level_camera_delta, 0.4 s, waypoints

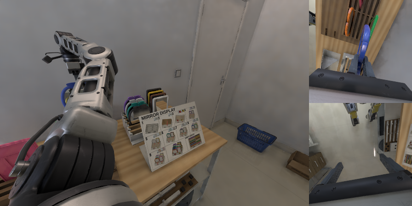R 295 158 -20, 0 100 0, -57 0 82, 110. L -390 150 527, 0 100 0, -57 0 82, 15. Base. Head 55 25. Camera 563, 0 42 91, 100 0 0

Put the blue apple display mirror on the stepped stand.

R500500500500500500500 L647568536500504500485
